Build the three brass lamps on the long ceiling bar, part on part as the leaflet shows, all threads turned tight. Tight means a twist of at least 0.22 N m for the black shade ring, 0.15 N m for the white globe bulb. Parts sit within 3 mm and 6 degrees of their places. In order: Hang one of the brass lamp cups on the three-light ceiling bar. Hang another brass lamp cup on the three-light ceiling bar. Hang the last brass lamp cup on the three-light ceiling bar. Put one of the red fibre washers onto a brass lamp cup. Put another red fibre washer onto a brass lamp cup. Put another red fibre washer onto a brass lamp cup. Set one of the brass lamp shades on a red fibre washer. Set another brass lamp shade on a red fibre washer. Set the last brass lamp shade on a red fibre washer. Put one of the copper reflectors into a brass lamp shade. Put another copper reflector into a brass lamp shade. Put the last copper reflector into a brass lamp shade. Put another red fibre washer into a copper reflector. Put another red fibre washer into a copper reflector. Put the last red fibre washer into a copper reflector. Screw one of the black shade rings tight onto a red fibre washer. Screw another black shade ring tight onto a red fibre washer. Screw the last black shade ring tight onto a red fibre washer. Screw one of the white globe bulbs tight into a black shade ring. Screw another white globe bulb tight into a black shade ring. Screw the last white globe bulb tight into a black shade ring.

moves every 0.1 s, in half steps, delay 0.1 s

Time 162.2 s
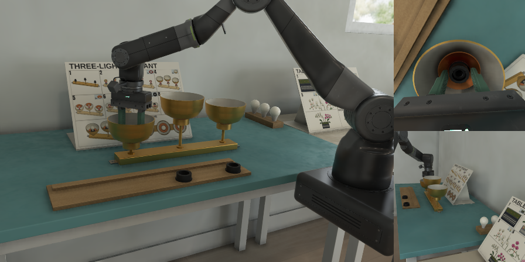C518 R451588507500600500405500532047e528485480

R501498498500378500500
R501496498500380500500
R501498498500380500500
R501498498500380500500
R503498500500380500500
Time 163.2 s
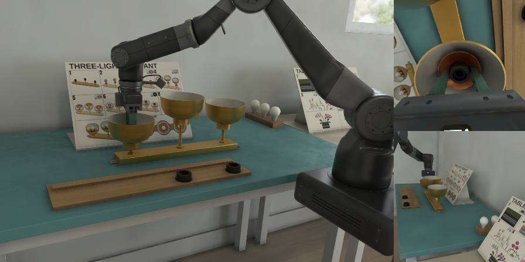C518 R451588507500600500540500408047e528485480

hold
R503496500500500500495
R503498500
R503498500500500500495
hold
R503498500500508500500
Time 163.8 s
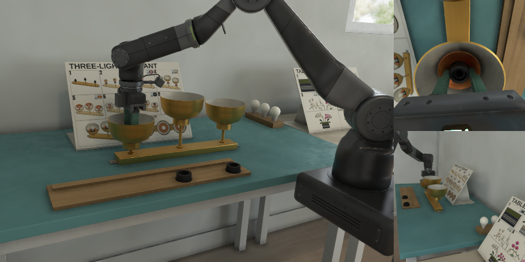C518 R451588507500600500551500414040e528485480

R503498500500548500500
R502498501500592500500
R502498501500614500500
R502498501500618500500
R503498500500618500500
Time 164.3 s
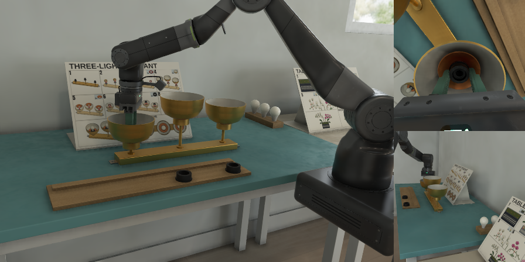C518 R451588507500600500487500401040e528485480

R503498500500618500500
R503498500500618500500
R503498500500618500500
R503498500500618500500
R503498500500618500500
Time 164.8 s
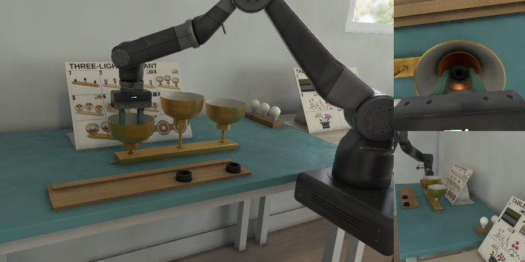C518 R451588507500600500406500465040e528485480

R503498500500618500500
R503498500500618500500
R503498500500618500500
R503498500500614500500
R503498500500594500500
